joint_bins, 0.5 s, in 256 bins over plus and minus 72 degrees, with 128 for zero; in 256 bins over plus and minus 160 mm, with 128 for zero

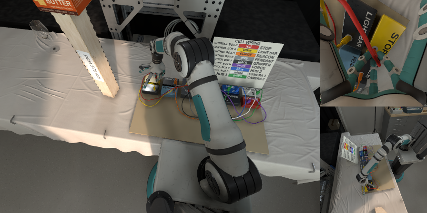R joints -29 59 70 4 53 55, 630 328 85, -5 3 -100, 88 -48 -6, 85, tips 0 -118 127, 112 -37 129, 12 8 149, -11 15 147, -8 -7 147. Torso joints 662. Base. Camera 7 200 869, 46 8 -88, 17 -99 0

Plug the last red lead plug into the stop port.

128 128 128 128 128 128 113 128 128 128 128 128 128 128 128 128 128 128 128 128 128 128 128 128 128 128
